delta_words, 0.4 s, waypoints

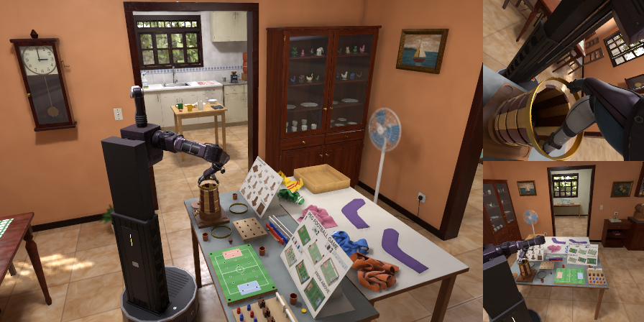R -214 877 1781, 0 98 19, -100 2 -7, 81, tips 10 -13 102, 20 102 97, 3 103 103, -9 34 56, -18 33 50. Base. Camera 1127, -1 38 93, 100 2 0

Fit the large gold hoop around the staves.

R down 1 near 1 tipaway 0t500488495i501505497m499506497l500500501 B500500500
